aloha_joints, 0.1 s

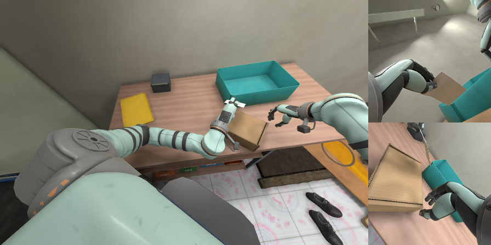R joints 60 42 -46 90 88 -73 17, 562 -94 913, 0 1 -100, 61 79 0, 22, tips 12 22 105, 18 57 105, 3 56 105. L joints 33 30 -58 118 -36 -91 112, 500 76 985, 92 1 -39, -39 -8 -92, 0, tips 13 -34 104, 18 -45 104, 4 -44 105. Torso joints 250. Base. Head 33 50. Camera 118 42 1365, 45 35 -82, 54 -84 -7
[0.584, 0.521, -1.017, 2.062, -0.632, -1.582, 1.957, 0.00, 0.013, -0.034, 0.104, 0.018, -0.045, 0.104, 0.004, -0.044, 0.105, 1.045, 0.738, -0.805, 1.565, 1.539, -1.268, 0.302, 0.27, 0.012, 0.022, 0.105, 0.018, 0.057, 0.105, 0.003, 0.056, 0.105, 0.250, 0.000, 0.000, 0.000, 0.578, 0.868]

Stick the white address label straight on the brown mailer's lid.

[0.617, 0.471, -1.059, 2.020, -0.663, -1.572, 1.965, 0.00, 0.013, -0.037, 0.103, 0.018, -0.042, 0.104, 0.003, -0.043, 0.103, 1.046, 0.739, -0.805, 1.567, 1.540, -1.269, 0.303, 0.27, 0.012, 0.022, 0.105, 0.018, 0.056, 0.106, 0.003, 0.057, 0.105, 0.249, 0.000, 0.000, 0.000, 0.576, 0.868]
